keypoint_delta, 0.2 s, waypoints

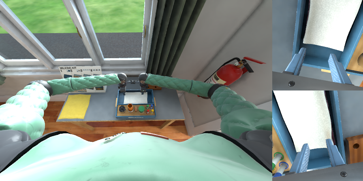R 63 776 476, 0 100 0, -1 0 100, 37. L -117 774 474, 0 100 0, 1 0 -100, 50. Base. Head 0 57. Camera 900, 0 85 53, 100 0 0

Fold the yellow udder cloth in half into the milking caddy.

R497494496501500486500500513 L497494496499500500499501500 B500500500 E500500
